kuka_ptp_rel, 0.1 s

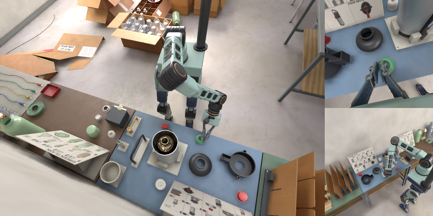R joints -6 72 46 123 57 -70 147, 419 250 58, 54 -9 -84, -15 -99 1, 6. Torso joints 448. Base. Camera 809 174 1071, -47 -20 -86, -24 97 -9

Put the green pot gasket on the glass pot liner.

PTP_REL {A1 2.41, A2 -3.41, A3 1.61, A4 2.37, A5 1.12, A6 1.25, A7 -1.35}
GRIP(0.0)
